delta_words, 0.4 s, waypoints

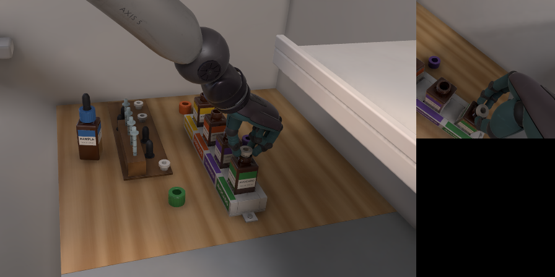R 96 414 632, -3 99 12, 91 -2 42, 18, tips 15 29 125, 24 62 126, 6 62 125, -10 43 56, -22 42 51. Base. Camera 534, 4 53 85, 100 -7 0

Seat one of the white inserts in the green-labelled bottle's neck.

R left 1 up 5 tipnear 3 tipright 1 open 13t500495500i500508500m500508500r500498506l500498505 B500500500
